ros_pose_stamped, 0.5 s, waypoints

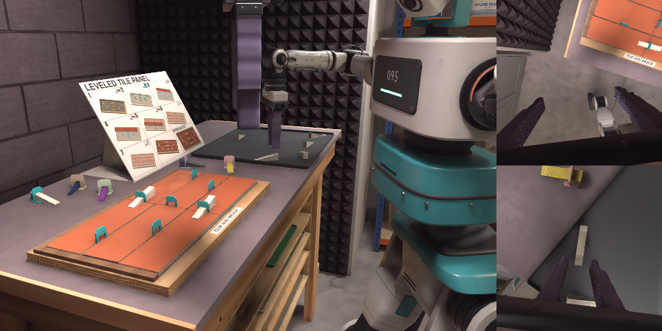R 319 -439 961, 0 0 -100, 12 -99 0, 39. L 458 268 1192, 0 0 -100, 0 -100 0, 128. Base. Camera 490 768 1277, -7 -95 -31, -100 8 -1
right_pose: {position: {x: 0.3186, y: -0.4395, z: 0.9606}, orientation: {x: -0.998, y: -0.062, z: 0.001, w: 0.002}}
right_gripper: {position: 0.0390}
left_pose: {position: {x: 0.4576, y: 0.2676, z: 1.1920}, orientation: {x: 1.000, y: 0.001, z: 0.000, w: 0.000}}
left_gripper: {position: 0.1280}
base: {forward: 0.0000, left: 0.0000, turn_left: 0.000}

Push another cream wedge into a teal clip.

right_pose: {position: {x: 0.3191, y: -0.4385, z: 0.9367}, orientation: {x: -0.997, y: -0.073, z: -0.001, w: -0.001}}
right_gripper: {position: 0.0295}
left_pose: {position: {x: 0.4577, y: 0.2675, z: 1.1925}, orientation: {x: 1.000, y: 0.001, z: 0.001, w: -0.001}}
base: {forward: 0.0001, left: 0.0001, turn_left: 0.000}
